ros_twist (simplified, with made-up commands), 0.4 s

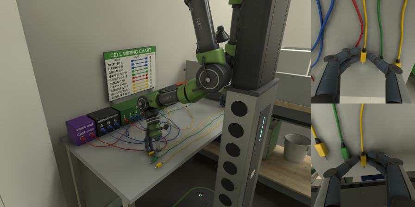R 200 -485 818, 6 -5 -100, 100 3 6, 22, tips 0 -20 145, 12 19 146, -12 20 147. L 200 273 818, 8 4 -100, -97 23 -7, 20, tips 0 19 145, 12 -18 146, -12 -18 146. Base. Camera -385 839 1397, 65 -66 -38, -72 -70 -2

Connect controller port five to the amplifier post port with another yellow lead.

right_twist: {linear: {x: 0.002, y: 0.002, z: 0.000}, angular: {x: 0.00, y: 0.00, z: 0.00}}
right_gripper: {position: 0.014}
right_thumb: {thumb_x: 0.000, thumb_y: 0.012, thumb_z: 0.002}
right_index: {index_x: 0.000, index_y: -0.009, index_z: 0.000}
right_middle: {middle_x: 0.000, middle_y: -0.013, middle_z: 0.000}
left_twist: {linear: {x: -0.001, y: 0.000, z: -0.003}, angular: {x: -0.02, y: 0.00, z: -0.04}}
left_gripper: {position: 0.013}
left_thumb: {thumb_x: 0.000, thumb_y: -0.016, thumb_z: 0.000}
left_index: {index_x: 0.000, index_y: 0.009, index_z: 0.000}
left_middle: {middle_x: 0.000, middle_y: 0.011, middle_z: 0.002}
cmd_vel: {linear: {x: 0.000, y: 0.000}, angular: {z: 0.000}}
